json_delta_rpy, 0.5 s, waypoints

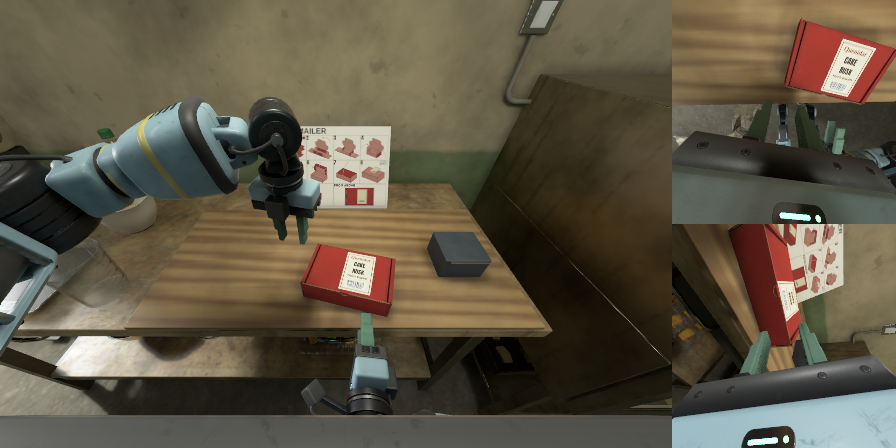R 317 -56 977, 96 -7 -26, 25 -7 96, 41. L 446 87 1108, -1 0 -100, -25 -97 0, 34. Base. Head 0 42. Camera 125 0 1428, 74 0 -67, 0 -100 0

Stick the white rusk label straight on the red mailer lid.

{"right": {"position": {"x": -0.1, "y": -0.2, "z": -0.3}}, "left": {"position": {"x": 0.5, "y": 10.5, "z": 9.6}, "rotation": {"roll": 0.2, "pitch": 0.1, "yaw": 0.0}}, "base": {"forward": 0.1, "left": -0.1, "turn_left": 0.0}}
